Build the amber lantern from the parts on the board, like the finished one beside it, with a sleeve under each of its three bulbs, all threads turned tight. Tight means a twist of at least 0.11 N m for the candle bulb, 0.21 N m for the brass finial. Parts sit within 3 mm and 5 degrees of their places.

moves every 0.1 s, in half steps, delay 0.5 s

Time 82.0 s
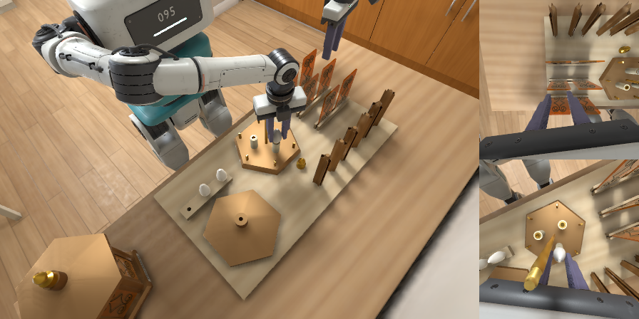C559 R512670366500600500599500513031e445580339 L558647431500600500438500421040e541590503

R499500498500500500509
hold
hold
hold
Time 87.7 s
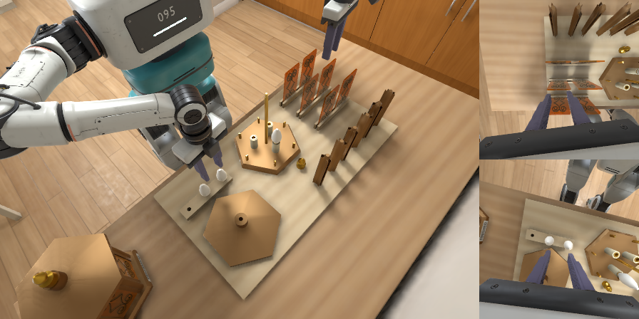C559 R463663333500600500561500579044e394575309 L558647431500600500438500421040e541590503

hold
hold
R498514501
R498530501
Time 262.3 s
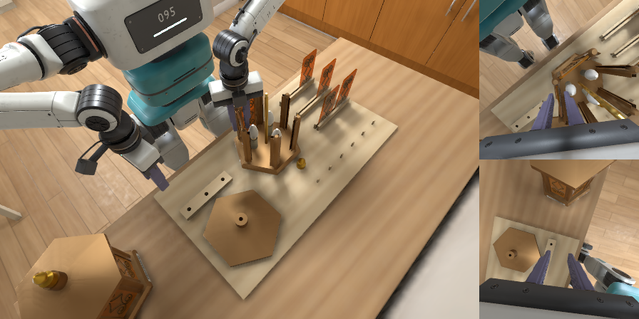C559 R434647321500600500421500561044e360567315 L485658370500600500597500525026e531563422

L574472560501510502500e542506591
L588486556501518502500e541518589
L596496546502524499500
L601504537502530499500
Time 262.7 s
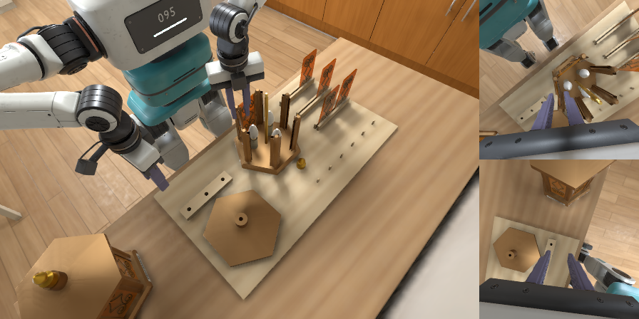C559 R433647321500600500421500561044e360567315 L486643371500600500597500525026e531556429

L602512528502536499500
L603516521502540499500
L605518517500546497500e514532543
L605522517500554497500e510528536
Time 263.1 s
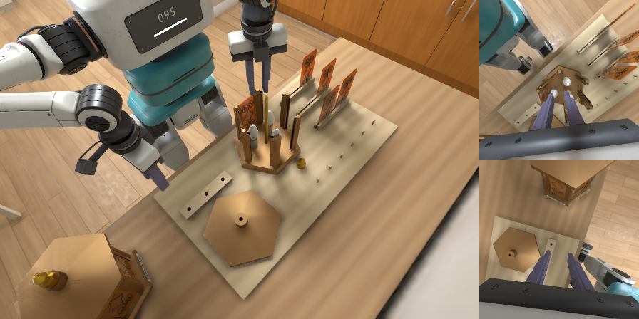C559 R434647321500600500421500561044e360567315 L502636384499600499599501517026e540556448

L602526517500560497500e509532529
L598534518500560497500e508532522
L588540519500560497500e507530520
L565540517500550500500e506526513
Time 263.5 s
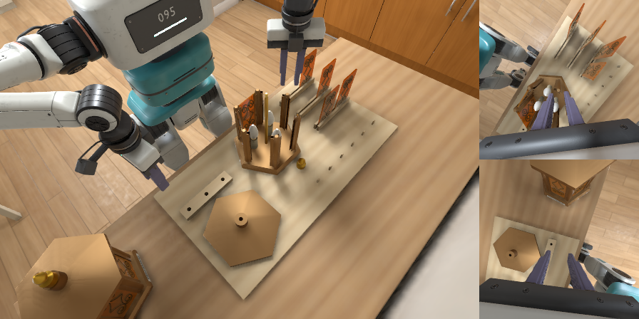C559 R434647321500600500421500561044e360567315 L524638391499600500600501491026e546566463

L539534511500530500500
L517522504500514497500
hold
hold
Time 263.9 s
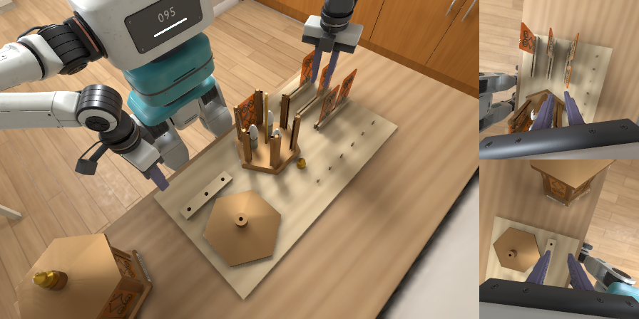C559 R434647321500600500421500561044e360567315 L547644395499600500586500450026e548573470

hold
hold
L500500500
hold
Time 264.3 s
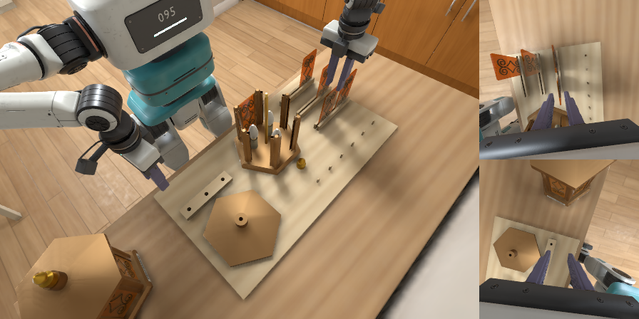C559 R434647321500600500421500561044e360567315 L557651398499600500571501429026e549577472

hold
L500514500
L500530500498502501500
L500546500
L500554500
L498546501
L498530501
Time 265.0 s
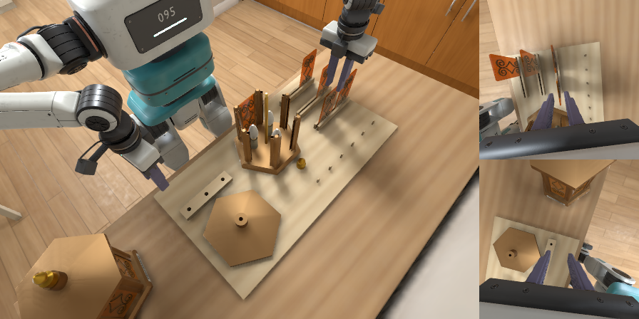C559 R434647321500600500421500561044e360567315 L557651398500600500570500429026e549577472

L500514500
hold
hold
hold
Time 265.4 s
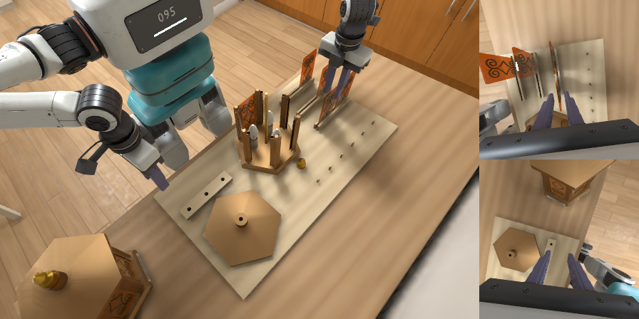C559 R434647321500600500421500561044e360567315 L557660398499600500570500428026e550581472

L500498500500500500474
hold
hold
hold
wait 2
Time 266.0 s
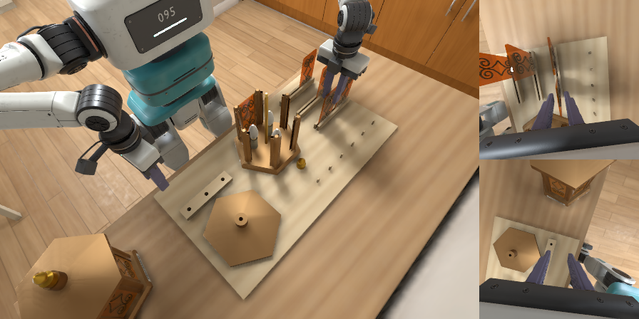C559 R434647321500600500421500561044e360567315 L557665398500600500570500428026e550582472

L500490500
L500472500e497484503
L500446500e495476504
L497422497e494472502
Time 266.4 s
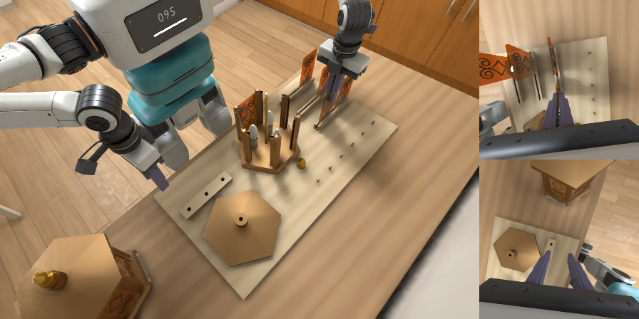C559 R434647321500600500421500561044e360567315 L557664398499600500570500428003e550582472

L487412485e494468490
L471414467e492462467
L461420446
L458426433
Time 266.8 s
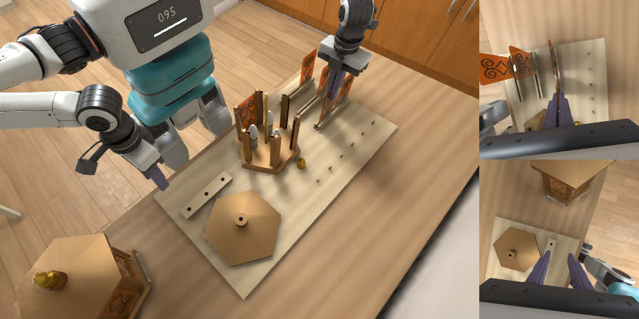C559 R434647321500600500421500561044e360567315 L557660398499600500570500428003e550581472

L457432429
L457436426
L453440424e472462426
L447444427e467462425
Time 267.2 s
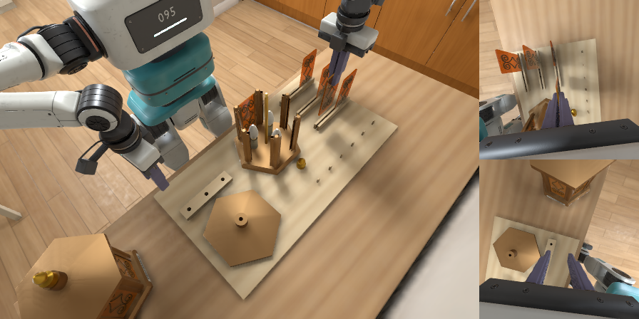C559 R434647321500600500421500561044e360567315 L553641393500600500570500428003e549574470

L438448435e465468432
L426452445e464470441
L422466459e468476454
L426484477e477482470
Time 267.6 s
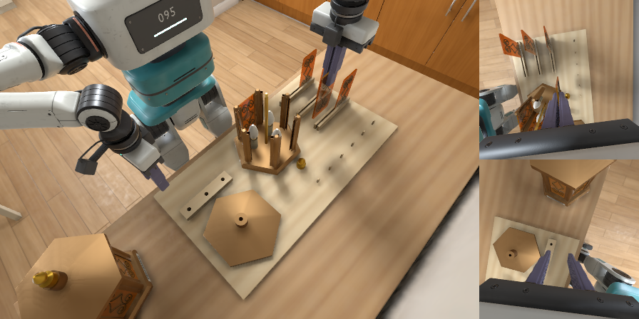C559 R434647321500600500421500561044e360567315 L543626377499600500570501428003e545566454

L447502491
L472514498
L490518501
hold
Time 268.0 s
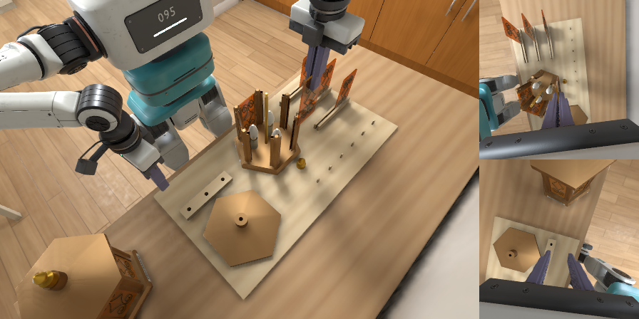C559 R434647321500600500421500561044e360567315 L528615363500600500570500428003e538558438

hold
hold
hold
hold
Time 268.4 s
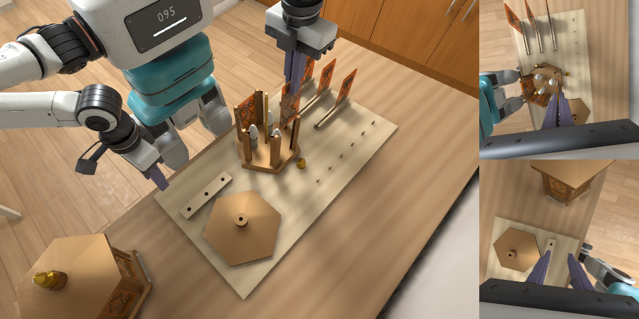C559 R434647321500600500421500561044e360567315 L518616361500600500570500428003e534556434

L500502500
L500506500
L500508500
L500510500
L500510500
L500510500
L500510500
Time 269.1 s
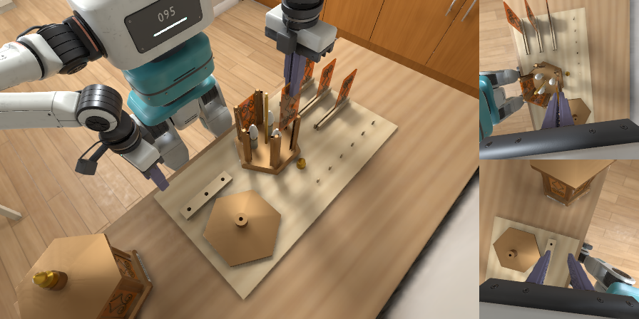C559 R434647321500600500421500561044e360567315 L518617361499600500570500428003e535557434

L500510500
L500510500
L500508500
L500508500
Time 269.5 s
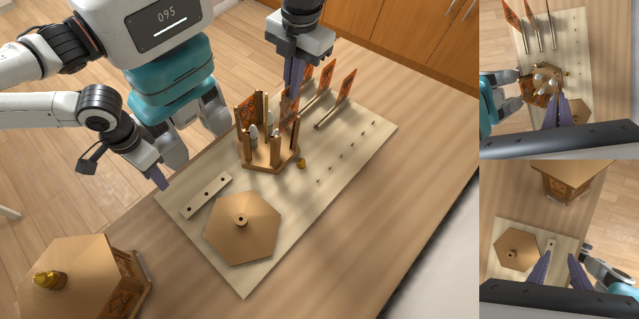C559 R434647321500600500421500561044e360567315 L518619361499600500570500428003e535558434

L500510500
L500508500
hold
hold
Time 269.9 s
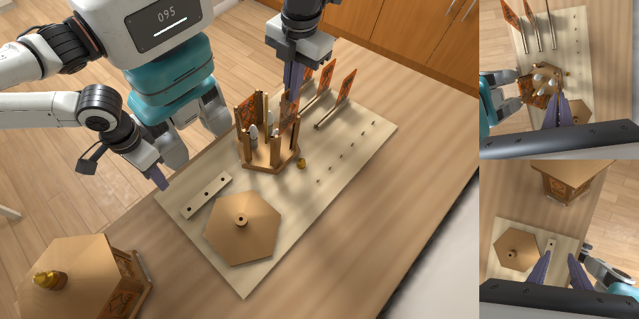C559 R434647321500600500421500561044e360567315 L518622361499600500570500428003e536559434

hold
L500514500
L500532500
L500554500e506516498
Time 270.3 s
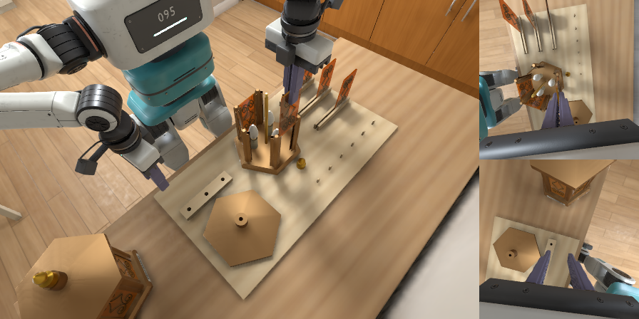C559 R434647321500600500421500561044e360567315 L518624361500600500570500428003e537559434

L500572500e507520496
L500580500
L500580500
L500574500
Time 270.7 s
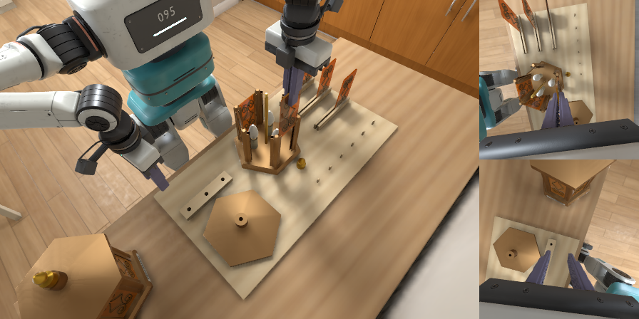C559 R434647321500600500421500561044e360567315 L518626361499600500570500428003e537560434

L500566500
L500554500e503520492
L500542500
L500526500
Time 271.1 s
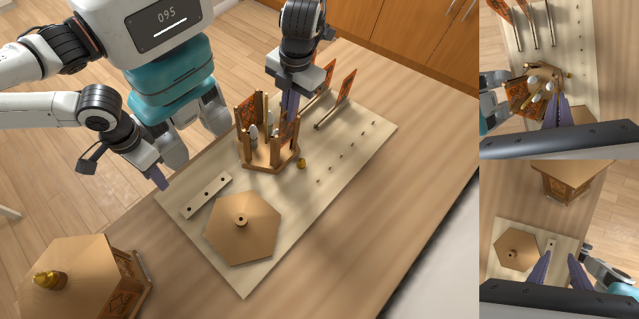C559 R434647321500600500421500561044e360567315 L518642361500600500570500428003e539565433

L500516500
hold
hold
L500500500
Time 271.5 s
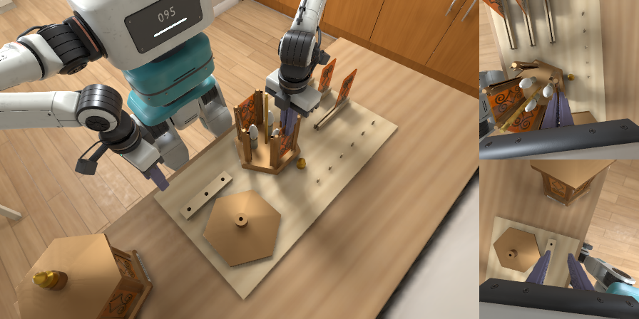C559 R434647321500600500421500561044e360567315 L518656361499600500570500428003e541572431

hold
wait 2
L500500500500500500523
hold
hold
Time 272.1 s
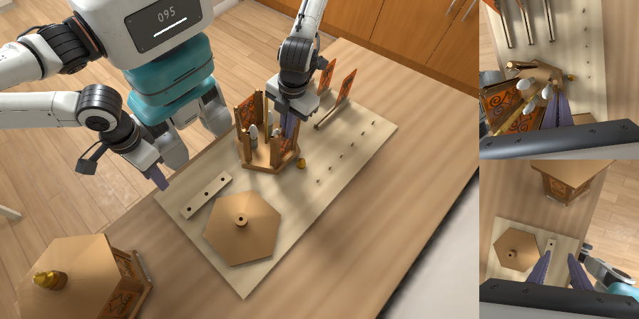C559 R434647321500600500421500561044e360567315 L518659361500600500570500428003e541574430

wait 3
L500492500
L500476500
L505456506
L517438517
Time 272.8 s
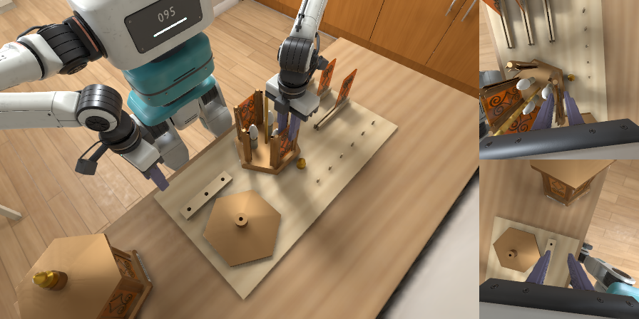C559 R434647321500600500421500561044e360567315 L518659361500600500570500428026e541574430

L535434534
L556448555502498499500e517476565
L570464569e520486578
L577478573e523502584
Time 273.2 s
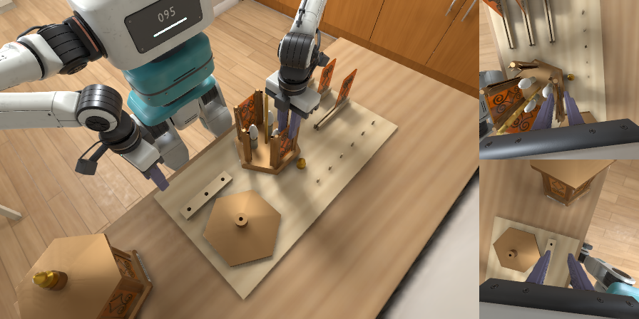C559 R434647321500600500421500561044e360567315 L518655361499600500570500428026e541573431

L579490575e520510584
L580496576e516514582
L580500576e510516579
L580506576
